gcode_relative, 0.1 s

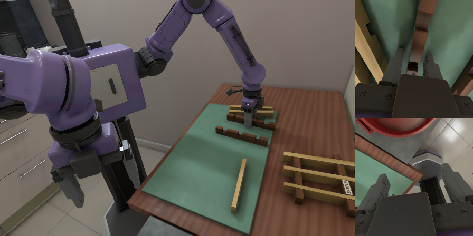R 536 -54 237, 0 1 -100, -21 -98 0, 94. L 327 538 27, 0 0 -100, 42 -91 0, 38. Base. Camera 835 -24 520, -78 35 -52, 48 87 -14

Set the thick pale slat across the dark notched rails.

T2 G91 G1 X0.1 Y0.1 Z3.7
